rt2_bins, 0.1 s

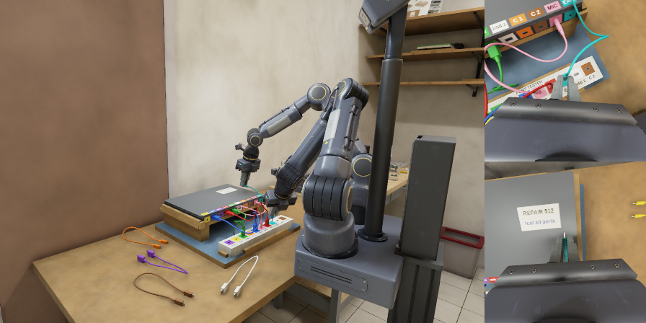R 555 -142 155, 26 -4 -97, -17 -99 0, 9. L 339 -32 102, 45 -38 -81, -64 -77 0, 9. Base. Camera -185 984 543, 54 -81 -21, -83 -56 2

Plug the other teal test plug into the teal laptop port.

0 128 128 128 128 128 128 255 128 128 124 128 128 128 255 128 128 128
